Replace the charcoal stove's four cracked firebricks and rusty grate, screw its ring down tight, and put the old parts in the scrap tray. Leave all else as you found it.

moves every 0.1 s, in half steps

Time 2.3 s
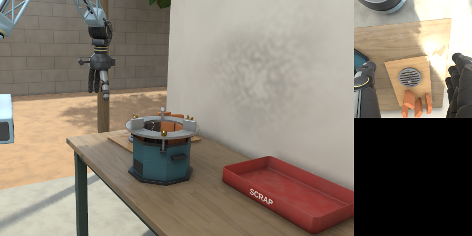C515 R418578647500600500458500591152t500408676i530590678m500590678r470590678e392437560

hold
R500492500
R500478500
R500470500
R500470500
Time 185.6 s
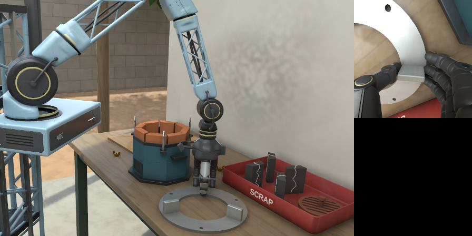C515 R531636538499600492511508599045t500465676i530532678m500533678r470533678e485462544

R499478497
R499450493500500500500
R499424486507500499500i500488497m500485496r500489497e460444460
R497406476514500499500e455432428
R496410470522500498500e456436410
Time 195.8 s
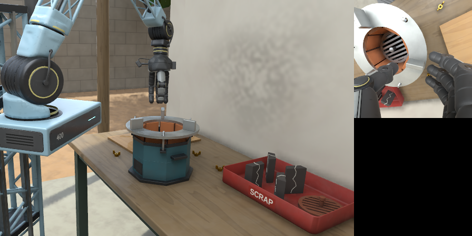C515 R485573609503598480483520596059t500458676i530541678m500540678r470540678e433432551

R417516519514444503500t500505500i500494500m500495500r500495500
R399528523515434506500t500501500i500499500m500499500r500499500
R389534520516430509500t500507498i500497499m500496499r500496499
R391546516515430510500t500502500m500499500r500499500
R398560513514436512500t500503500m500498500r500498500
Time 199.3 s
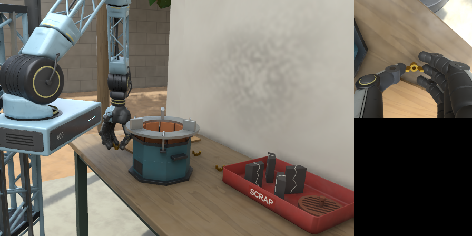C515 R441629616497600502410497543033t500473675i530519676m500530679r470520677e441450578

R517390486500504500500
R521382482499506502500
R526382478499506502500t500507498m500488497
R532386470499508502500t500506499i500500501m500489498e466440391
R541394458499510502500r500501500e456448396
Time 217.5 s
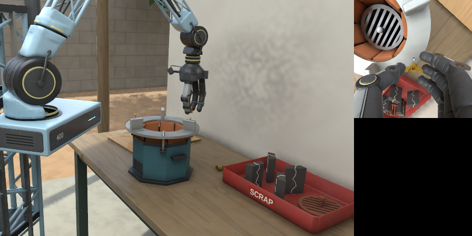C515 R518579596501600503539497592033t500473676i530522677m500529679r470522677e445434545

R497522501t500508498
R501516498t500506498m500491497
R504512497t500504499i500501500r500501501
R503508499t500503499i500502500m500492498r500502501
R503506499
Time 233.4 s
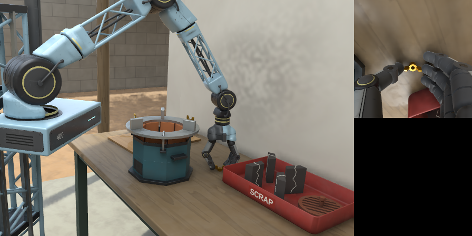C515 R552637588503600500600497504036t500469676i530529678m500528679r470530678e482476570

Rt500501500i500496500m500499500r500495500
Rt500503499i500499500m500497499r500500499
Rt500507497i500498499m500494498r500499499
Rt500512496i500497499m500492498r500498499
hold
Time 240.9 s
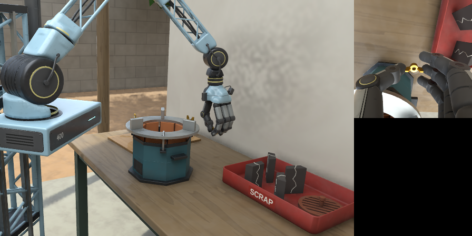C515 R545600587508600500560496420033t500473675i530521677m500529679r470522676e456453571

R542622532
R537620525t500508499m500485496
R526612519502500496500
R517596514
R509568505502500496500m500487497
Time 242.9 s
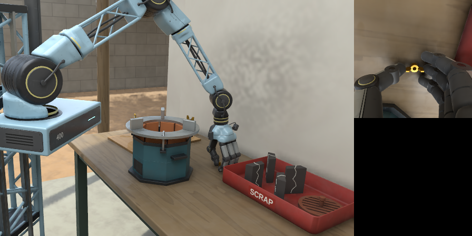C515 R554637594510599503560496420038t500472674i530526678m500533679r470524677e476478580

Rt500489502r500512502
Rt500487502m500502499r500513502
Rt500487502m500498499r500512501
Rt500488502r500510501
Rt500489502r500508501
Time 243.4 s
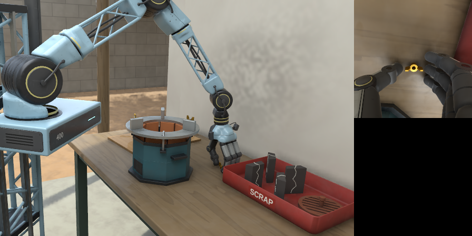C515 R554637594510599502560496420046t500466675i530533678m500535678r470537677e476478580

Rt500493502r500503501
Rt500498501
R497508501t500505500i500498500m500497500r500497500
R497504501t500511498i500494499m500494499r500494499
R497484501t500514497i500492499m500492499r500491499
R501462498499500502500i500494499
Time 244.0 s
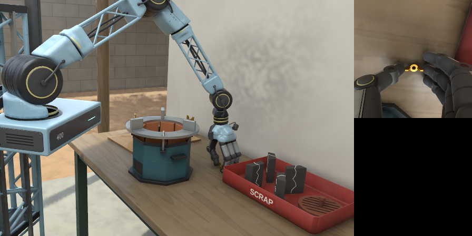C515 R554636594510600502560496420035t500472674i530528677m500531677r470534677e475478580

R503448499495502509500t500504499i500499500m500497499r500497500
R505454498490502515500t500494502i500505501m500500499r500502501
R504474502492502511500t500489502i500508501m500502500r500504501
Rt500489502i500507501m500503500
R499498497499500502500m500503501
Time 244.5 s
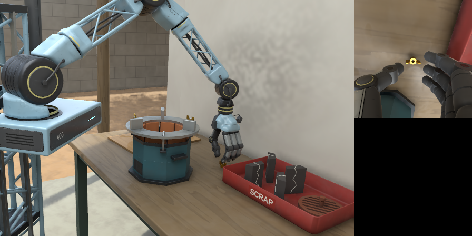C515 R555627594502600498559497420043t500467675i530532678m500533678r470533678e473476581

hold
Rt500499500i500501500
hold
hold
R510504503500516500500
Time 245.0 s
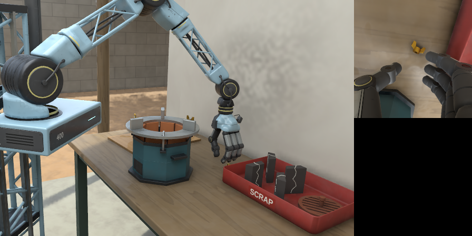C515 R555627594502600497559497419048t500463676i530534678m500535678r470534678e473476581

R519508506500532500500
R526510507500542500500
R526510507500546500500
R527510508501548498500
R527514508501546498500
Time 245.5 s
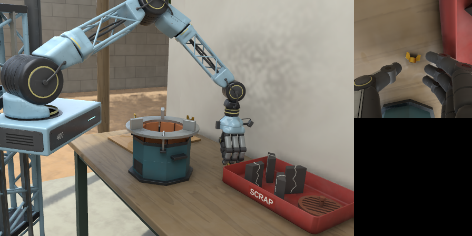C515 R561630596500600497522497403048t500463676i530534678m500535678r470534678e474484586

R520524504498532499500
R510534503500516500500
R502536501
R501530498t500501500i500499500m500498500r500499500
R501518498t500505500i500495500m500494500r500495500
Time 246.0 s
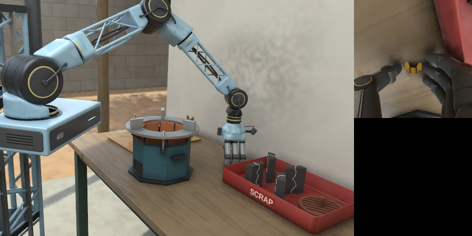C515 R563637597500600497511497401047t500464675i530534678m500534678r470534678e477492589

Rt500508500r500492500
R499508497t500505501i500495500m500495500r500496500
Ri500495500m500495500r500496500
Rt500504500i500495500m500495500r500496500
Rt500505500
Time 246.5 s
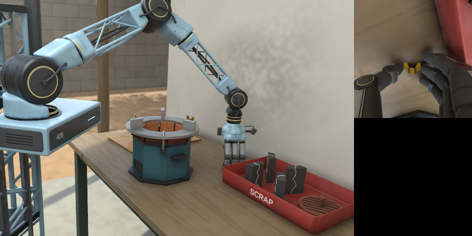C515 R563637597500600498511498401036t500467676i530526678m500526678r470526678e478491588

hold
R498508495496500500500
Rt500501499r500501500
Rt500504499i500499500m500498499r500499500
Rt500507498i500498499m500496498r500498499
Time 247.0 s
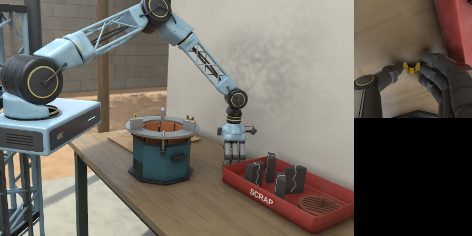C515 R563637597500600498511498401035t500467676i530524678m500525678r470524678e478491588

R499508497t500509498i500497499m500495499r500496499
hold
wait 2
Ri500499500m500495499
hold
hold
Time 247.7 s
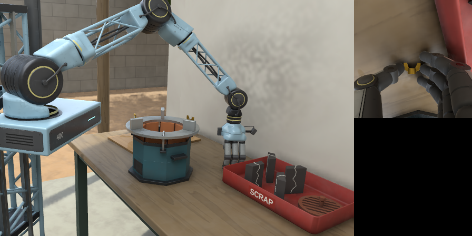C515 R564637597500600498511498401032t500469675i530522677m500525678r470521677e477492588

R497494496t500504500i500501501m500496499r500501501
R493480501
R482478516m500495498
R472484530t500504500i500499500m500499500
R466496538t500500501i500502500m500503501r500502500
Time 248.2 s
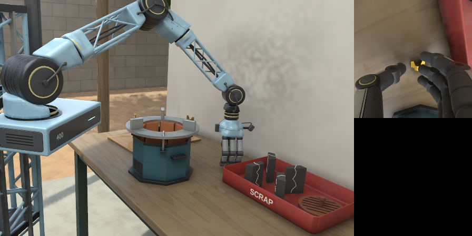C515 R560634600500600497511497401024t500473675i530522678m500521677r470522678e474489590

R463500539t500500501e467498528
R466504534
R479506523
Rm500501500
hold
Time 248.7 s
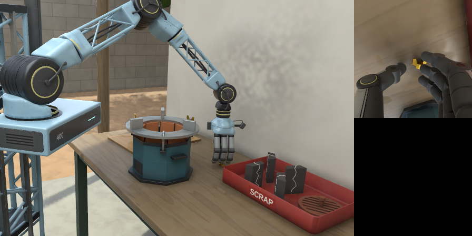C515 R554634607500600496511496401028t500473676i530524678m500525678r470524678e468489595

hold
R500490500
R500480500
R500474500
R500478500m500499500
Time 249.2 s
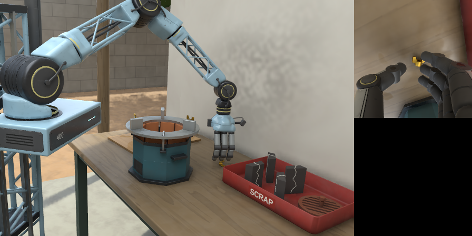C515 R554630607500600497511497401028t500473676i530524678m500525678r470524678e467487594

R500488500
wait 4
R499500497
hold
hold
hold
Rt500497501i500505502m500504501r500506502
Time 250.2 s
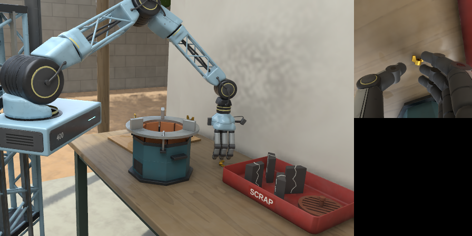C515 R554630607500600496511497401027t500473676i530524678m500524678r470524678e467486594

Rt500483505i500523504m500519505r500523504
Rt500455506i500557502m500539505r500557503
Rt500443501i500579488m500551502r500579488
Rt500453496i500569480m500542497r500569480
Rt500469493m500526495r500539482
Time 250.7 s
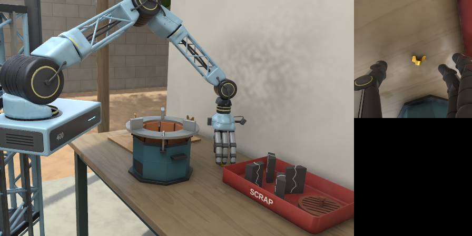C515 R554630607500600496511496401128t500423681i530601673m500574683r470601674e467486594

Rm500516495r500516490
Ri500512490r500513490
Rt500496498i500509493
R502492496500506500500t500501499m500497500
R507482492503518499500t500505499m500492500
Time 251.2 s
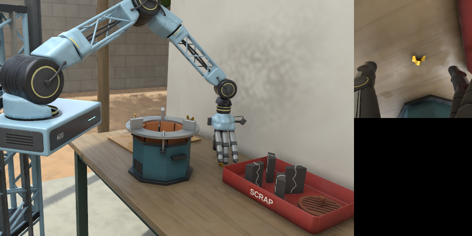C515 R554629606500600496510496401152t500409676i530624657m500589678r470624658e467486594

R510480490503528499500t500509500m500489500
R512486486504532500500t500510499m500490499
R511498488504532500500t500510500m500490500
R511510488503530499500t500508500m500490500
R507512492502522501500t500507500m500489500
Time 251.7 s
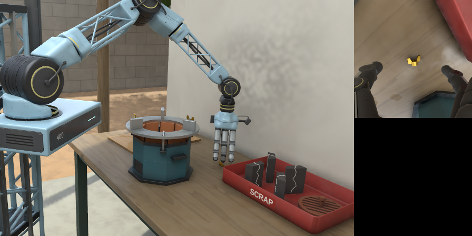C515 R557627604500600500483500402126t500423676i530624657m500572678r470624657e468485593

R503508495t500507500m500489500
Rt500507500m500489500
Rt500507500m500489500
Rt500508500m500489500
Rt500509500m500488500
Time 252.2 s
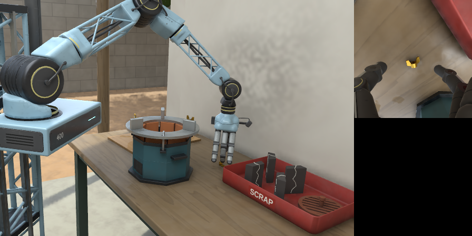C515 R557628603499600500479500402100t500432676i530624657m500555678r470624657e469486593

Rt500509499m500488495
Rt500509499m500488490
Rt500509499m500489486
Rt500510500m500495492
Rt500510500m500496493
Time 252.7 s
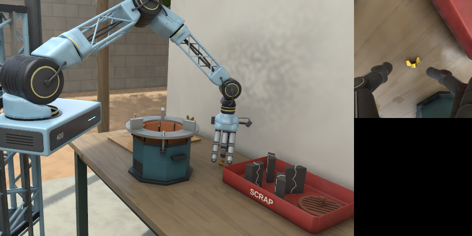C515 R557628603499600500479500402069t500445676i530624657m500537665r470624657e469486593

Rt500510495m500497495
Rt500511490
Rt500511485
Rt500510490m500499499
Rt500504500i500498502m500496498r500499501
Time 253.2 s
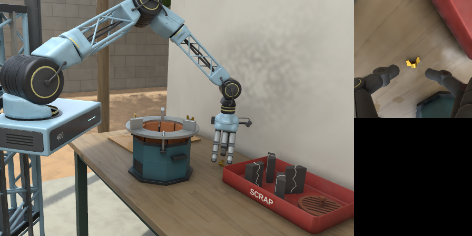C515 R557628603499600500479500402049t500462663i530624657m500534660r470624657e469486593

Rt500498501i500500499m500500499r500500499
Rt500500496m500501500
Rt500500498i500500499m500500501r500501499
Rt500501500i500501499m500496499r500501499
Rt500500498i500505496m500501500r500504496
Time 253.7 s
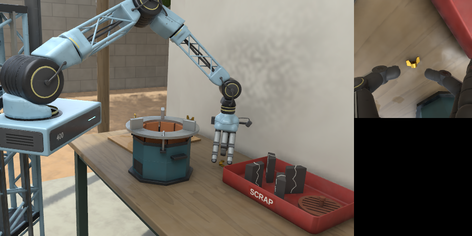C515 R557628603499600500479500402045t500463661i530619662m500531659r470620661e469486593

Ri500503497r500505496
Ri500505496
Ri500505496
Rt500500499i500505496r500501499
hold
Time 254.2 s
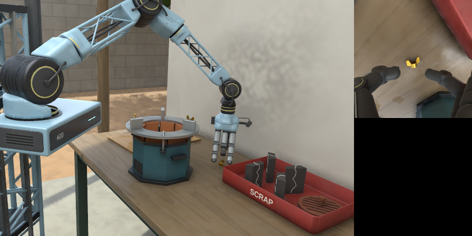C515 R557628603499600500479500402047t500463658i530624658m500534660r470625657e469486593

hold
hold
hold
Ri500502498
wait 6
R500502500501514498500
R500506500501526498500
R499516502498524499500
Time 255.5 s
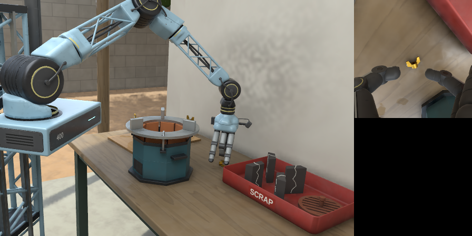C515 R557629603500600500467500405047t500463658i530623659m500534660r470624657e468487594

R500526500500514500500
R500534500500506500500
R499538497
R500534500
R500524500
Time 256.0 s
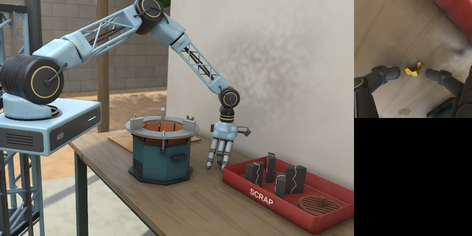C515 R557638603500600500463500407047t500463658i530623659m500534660r470624657e470493595

R500518500
R500516500e501514507
R500510500
hold
hold
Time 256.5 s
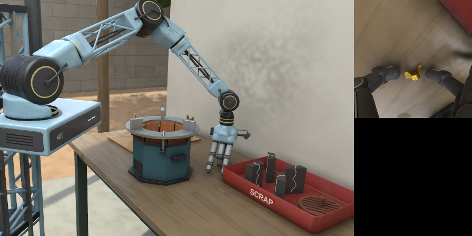C515 R557641603500600500463500407047t500463658i530623659m500534660r470624657e471495596

Rt500501500i500502498m500499500
R500500500t500504500m500495500
hold
Rm500495500
Rt500504500m500496500
Rt500505500m500496500
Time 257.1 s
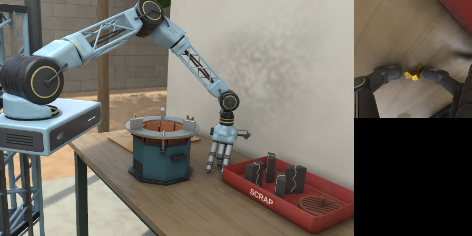C515 R557641603500600500463500407038t500467658i530622660m500528660r470624657e471495596

Rt500505500m500496500
Rt500504500m500496501
Rt500503500m500496501
Rt500499500m500495501
Rm500495500
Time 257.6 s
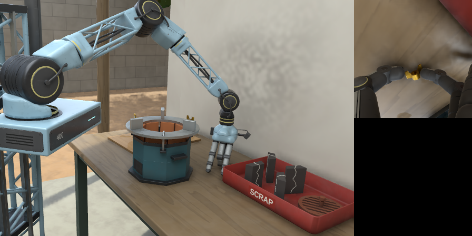C515 R557640603500600500463500407030t500471659i530622660m500524661r470624657e471495596

R500502500m500494499
Rm500494499
Rm500494499
Rm500494500
Rm500495500
Rm500495500
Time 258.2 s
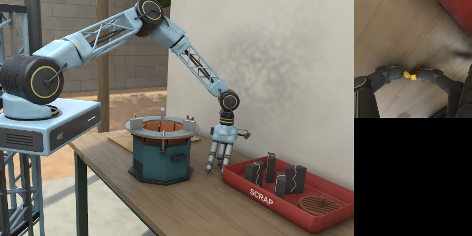C515 R557640603500600500463500407027t500469659i530622660m500519660r470624657e471495596

Rt500501499m500494499
hold
Rm500494500
Rt500504499m500499500
Rt500506498i500501499m500496498r500497503
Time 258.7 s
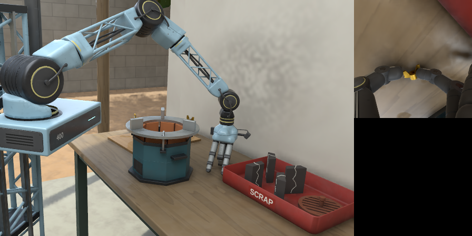C515 R557640603500600500463500407024t500468659i530622660m500516660r470624657e471495596

Rt500507498i500496503r500493506
Ri500494505m500495498r500493506
Ri500494505r500492506
Ri500496503r500492506
Rr500492506
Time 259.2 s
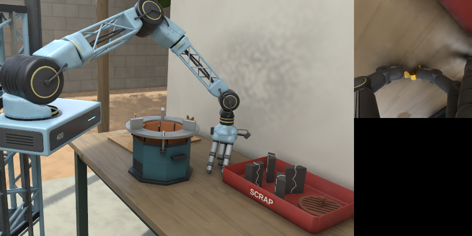C515 R557640603500600500463500407023t500470658i530614666m500517660r470615665e471495596

Ri500498501r500492505
hold
Ri500497502r500496502
R498500499t500504499i500495503r500494504
R497496501i500495503r500493504
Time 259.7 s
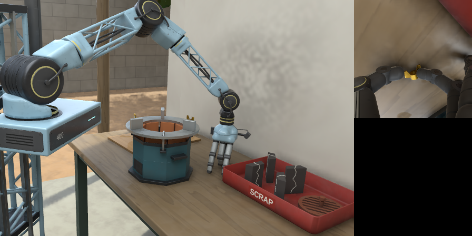C515 R557640603500600500464500407023t500471658i530609669m500517660r470608669e471495596

R493494508
R490496518t500504499i500496502m500493497r500496502
R487498525t500504499i500496502r500496502
R485500528t500504499i500496502m500497499
R483500527i500496502m500498500
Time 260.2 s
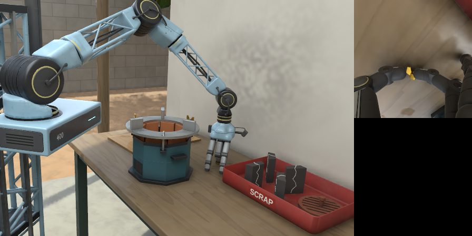C515 R554639608500600500463500407012t500475657i530603672m500510658r470602673e468494598

R486502522t500503499m500498500
R492502511t500503499m500497500
Rt500503500
Rt500503500m500497500
R500500500500500500500t500503500
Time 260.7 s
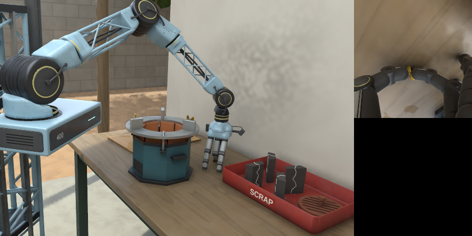C515 R552639611500600499463499407004t500479657i530602673m500507658r470602673e466495600

Rt500503500m500498500
Rm500498500
Rt500502500m500497500
Rt500501500i500500499m500499501r500500499
Rt500494501i500506497m500510502r500506497
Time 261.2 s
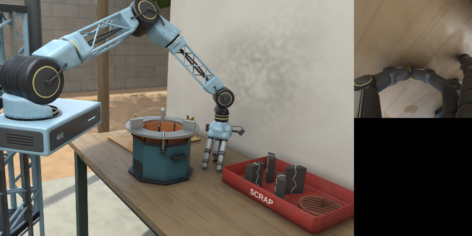C515 R552639611500600499464499407000t500482657i530601673m500504658r470601673e466495600

R500500500503500499500t500486503i500513492m500523503r500512493
Rt500482502i500516490m500525502r500517489
Ri500516489m500523501r500516489
Ri500513490m500512500r500513490
R501498498
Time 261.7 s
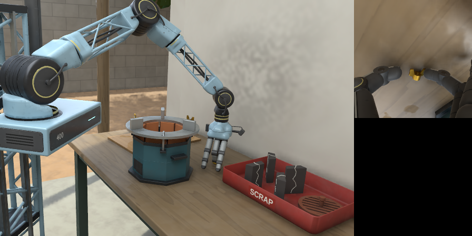C515 R552639611500600500464500407044t500465659i530621660m500533660r470622660e466494599

R501496498
R500494500t500499500
R498486499
R498476499t500500499
R500466500
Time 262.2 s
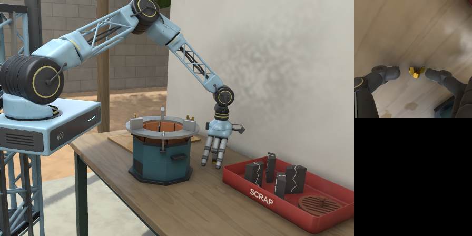C515 R552636611500600500463500407047t500463658i530624657m500534660r470625657e466492599

R500470500
R500482500
hold
hold
R495512493499514502500
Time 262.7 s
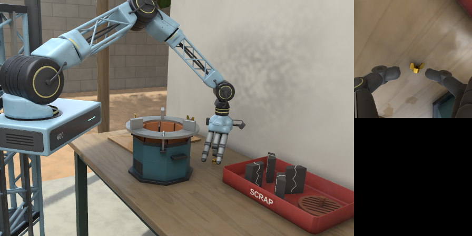C515 R552632611500600500464500407047t500464658i530625657m500534660r470625657e464490598

R491522488499528502500
R490526490500528500500
R493520492501518498500
R494518494500510500500
R499518497
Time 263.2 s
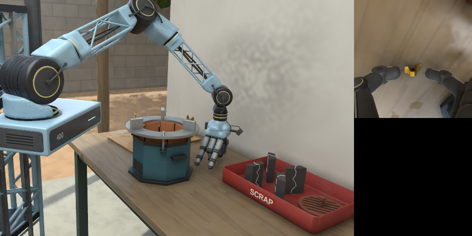C515 R550638609500600500447500415047t500464658i530625657m500534660r470625657e464493600

R500518500
R500514500
R500508500
hold
hold
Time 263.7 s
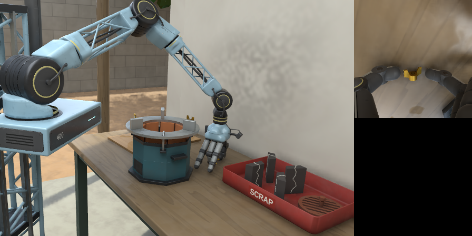C515 R550641609499600500447500415047t500464658i530625657m500534660r470625657e465495601

Rt500501500m500499500
Rt500504500m500496500
Rm500495500
Rm500495500
Rt500504500m500495500
Rt500506500m500495500
